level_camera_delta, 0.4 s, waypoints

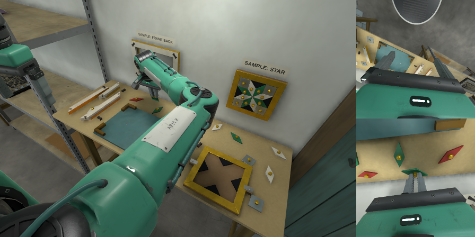R -99 525 737, 10 97 23, -91 0 41, 11. L -355 266 350, 0 100 0, -98 0 20, 110. Camera 1325, 3 68 73, 100 -4 0

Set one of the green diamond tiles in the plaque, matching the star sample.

R584481372500504500489 L501500500500500500500
